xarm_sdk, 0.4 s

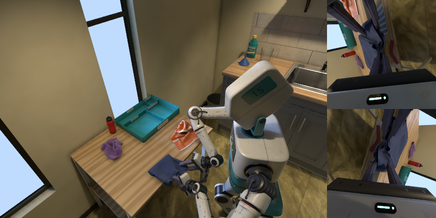R 409 -45 18, 77 -16 -62, 60 -13 79, 40. L 449 48 9, 61 -53 -59, -45 38 -81, 8. Base. Camera 293 740 1132, 21 -76 -62, -97 -21 -7
right.set_servo_cartesian([408.8, -44.5, 17.9, 128.1, -0.2, 78.1])
right.set_gripper_position(262)
left.set_servo_cartesian([449.3, 48.0, 9.1, -126.4, -0.4, -130.7])
left.set_gripper_position(52)
base.move(0.0, 0.0, 0.0)

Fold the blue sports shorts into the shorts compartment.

right.set_servo_cartesian([400.6, -41.6, 17.7, 128.0, -0.2, 78.1])
right.set_gripper_position(189)
left.set_servo_cartesian([449.2, 47.9, 9.0, -126.4, -0.5, -130.7])
left.set_gripper_position(34)
base.move(0.1, 0.0, 0.0)
